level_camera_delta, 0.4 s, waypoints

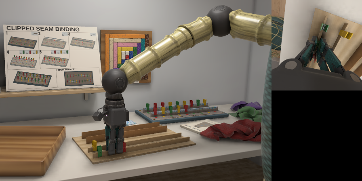R -68 387 969, 0 100 -1, -45 1 89, 11. Base. Camera 1200, 0 19 98, 100 -2 0

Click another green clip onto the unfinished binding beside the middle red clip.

R505459506500500500489
